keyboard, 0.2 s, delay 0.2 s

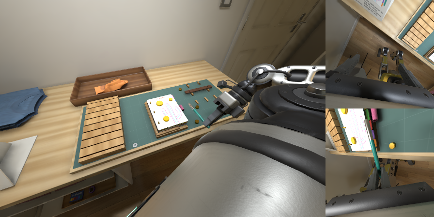R 169 337 234, -58 78 -23, 71 62 34, 9. L -357 66 -49, 0 100 0, 75 0 66, 110. Base. Head -41 48. Camera 429, 0 74 68, 100 0 0

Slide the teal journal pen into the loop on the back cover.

R> a10 f18 s1 x9
